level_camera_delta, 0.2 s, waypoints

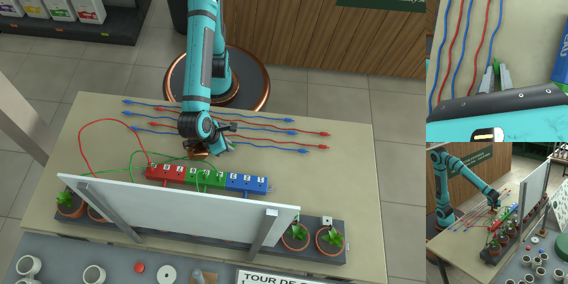R 37 1007 541, 48 87 14, 28 0 -96, 15. Camera 1023, -2 87 48, 100 2 0

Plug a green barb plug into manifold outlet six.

R500500500500500500485
